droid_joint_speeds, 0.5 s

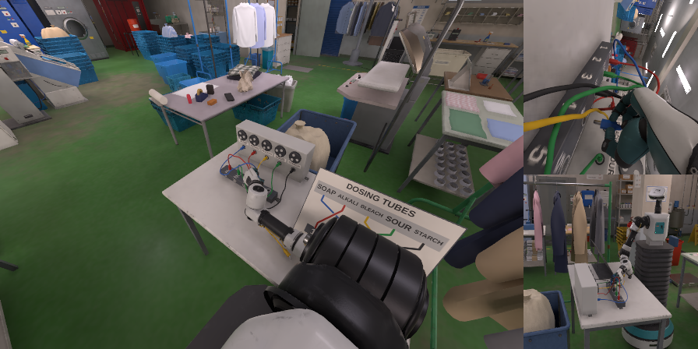R joints -2 25 86 -43 -42 10, 462 -518 900, 12 -87 -48, 99 9 10, 2, tips 17 35 107, 18 58 109, 6 45 63, -11 43 56, -22 42 51. Torso joints 408. Base. Head -49 44. Camera 48 -66 1515, 47 -54 -70, -75 -66 0

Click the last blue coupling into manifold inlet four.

[0.01, -0.03, -0.14, -0.13, 0.10, 0.14, 1.00, 0.000, 0.000, 0.000, 0.000, 0.000, 0.000, 0.000, 0.000, 0.000, 0.000, 0.000, 0.000, 0.000, 0.000, 0.000, 0.000, 0.000, 0.000, 0.000, 0.00, 0.00]
